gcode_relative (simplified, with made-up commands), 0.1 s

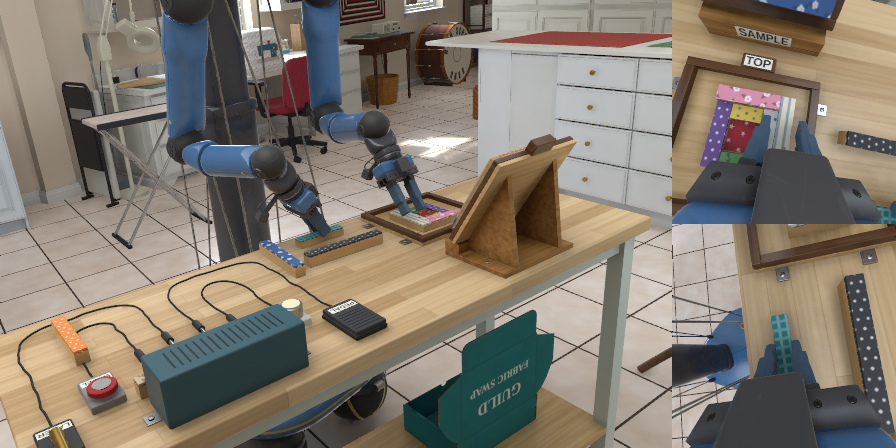R 321 -110 32, 12 51 -85, 98 -22 0, 23. L 467 62 57, 57 -12 -81, -22 -98 0, 37. Camera 1307 -1098 585, -64 68 -36, 74 66 -8

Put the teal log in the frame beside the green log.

T1 G91 G1 X0.0 Y0.0 Z0.0 A0.0 B0.0 C0.0 S1.1
T2 G91 G1 X6.8 Y9.0 Z4.6 A0.0 B0.0 C3.3 S41.1
